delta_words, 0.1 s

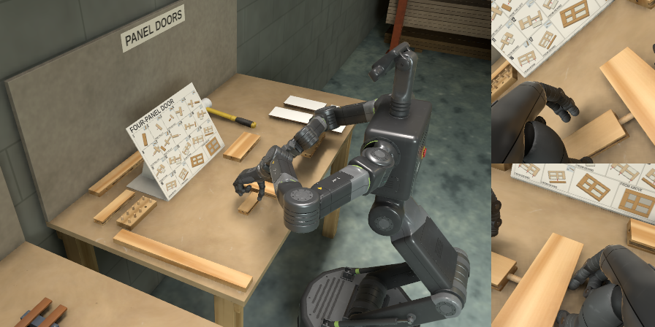R 95 1085 1461, -19 91 -36, -88 0 47, 17, tips 15 24 125, 15 69 125, 7 44 74, -10 40 66, -22 39 59. L 29 1051 1335, 0 100 0, 88 0 -47, 54, tips 14 -12 124, 23 -82 126, 6 -81 125, -10 -40 66, -22 -39 59. Base. Camera 1100, 1 57 82, 100 -1 0

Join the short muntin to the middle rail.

R right 0 close 1t501501500i500500500m500500500r500500500l500500499 L right 1 up 20 tipaway 0 open 1t501501500i500499500r500500500l500500500 B500500500
